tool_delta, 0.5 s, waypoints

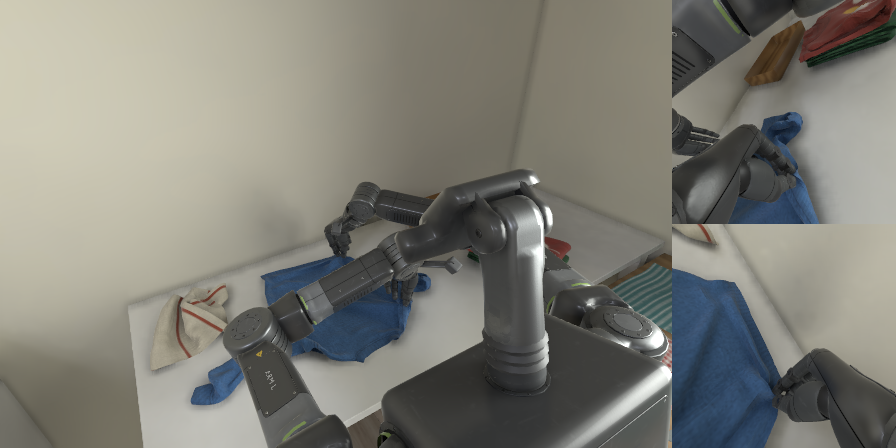R -14 636 899, 12 99 6, -77 6 63, 0, tips 16 41 125, 23 53 126, 3 47 126, -13 47 122, -28 49 109. L 138 624 689, -1 100 0, -22 -1 -97, 0, tips 15 -36 125, 21 -50 126, 7 -49 126, -12 -47 122, -28 -49 109. Base. Camera 675, -2 51 86, 100 5 0

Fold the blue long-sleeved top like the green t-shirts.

R513506491504488500500t504538479i496478490m502489494l500501500 L488514494512512505500t505459479i497522489m497511494r500500500l500500500 B500500500
